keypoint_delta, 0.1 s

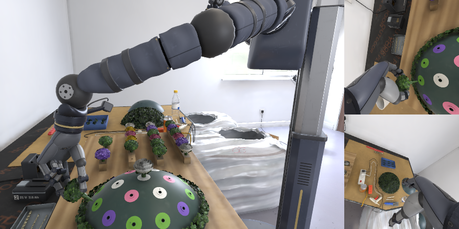R 160 -132 1440, 0 100 0, -93 0 37, 96, tips 15 -12 123, 21 106 124, 4 106 125, -13 107 122, -28 104 102. L -218 291 455, 34 86 -38, 81 -48 -35, 37, tips 15 -19 124, 24 -71 125, 6 -72 125, -10 -43 56, -22 -42 51. Base. Camera 471, 0 24 97, 100 -1 0

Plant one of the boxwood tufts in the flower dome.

R500500500 L503505502488506504512492494t500490498i499505499m500506499r500500500l501500500
